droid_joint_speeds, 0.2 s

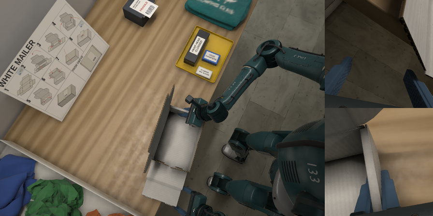R joints 45 26 -82 104 15 -75 73, 459 -43 828, 57 8 -82, 14 -99 0, 9. L joints 39 66 -112 119 -32 -59 136, 312 281 761, 71 -2 -70, 22 -94 25, 80. Torso joints 451. Base. Camera 424 206 1824, 12 -22 -97, -89 -45 -1

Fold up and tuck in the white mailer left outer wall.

[0.00, 0.00, 0.00, 0.00, 0.00, 0.00, 0.00, 1.00, 0.05, -0.03, 0.06, -0.09, 0.11, 0.11, -0.04, 0.27, -0.001, 0.000, 0.000, 0.00]
